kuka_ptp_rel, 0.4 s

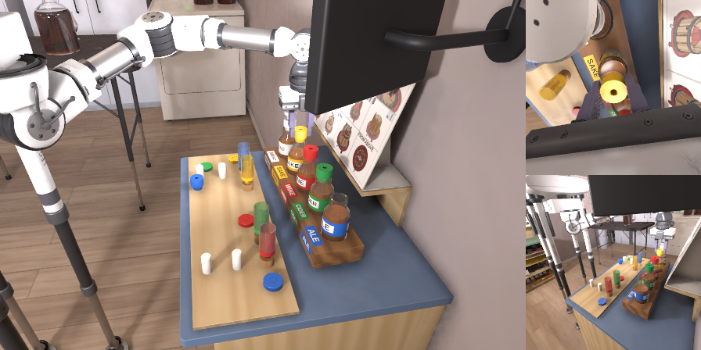R joints -60 105 96 78 74 87 65, 801 208 168, 1 0 -100, 99 13 1, 35. Torso joints 624. Base. Camera 674 -653 606, 3 83 -56, 100 -3 1

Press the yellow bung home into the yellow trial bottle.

PTP_REL {A1 0.18, A2 1.20, A3 2.50, A4 0.47, A5 -1.69, A6 -2.17, A7 -31.74}
GRIP(28.3)
